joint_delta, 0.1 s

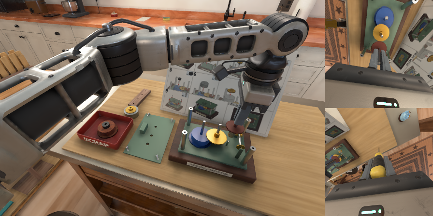R joints 127 65 -99 94 -73 113 -134, 403 -366 327, 2 -1 -100, -25 -97 0, 29. L joints 94 -3 -85 68 92 -96 -18, 457 -79 172, 0 0 -100, 100 1 0, 8. Torso joints 487. Base. Head 18 41. Camera 120 26 458, 72 24 -66, 31 -95 0

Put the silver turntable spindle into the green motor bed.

R500500500501500500500490 L489501495505493509503492 B500500500
